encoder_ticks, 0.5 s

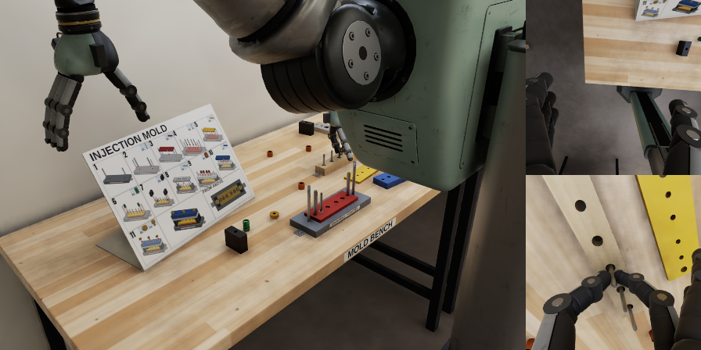R joints 83 40 -123 45 -62 24 -61, 584 -486 56, -8 3 -100, -95 30 9, 1, tips 0 -11 145, 23 90 139, 0 7 147, -23 90 139. L joints -15 136 22 119 -65 37 -126, 438 349 413, 0 0 -100, 0 -100 0, 126, tips 0 76 145, 23 -74 147, 0 -74 147, -23 -74 147. Torso joints 878. Base. Camera -246 626 655, 66 -60 -45, -69 -72 -4
2990,2500,649,2560,1340,2322,1352,1,0,-11,145,23,90,139,0,7,147,-23,90,139,1873,3596,2300,3407,1309,2473,612,126,0,76,145,23,-74,147,0,-74,147,-23,-74,147,878,0,0,2048

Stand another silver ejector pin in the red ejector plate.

2990,2500,649,2560,1340,2322,1352,3,0,-12,145,23,91,138,0,9,147,-23,91,139,1873,3596,2300,3407,1310,2473,612,126,0,76,145,23,-74,147,0,-74,147,-23,-74,147,878,0,0,2048
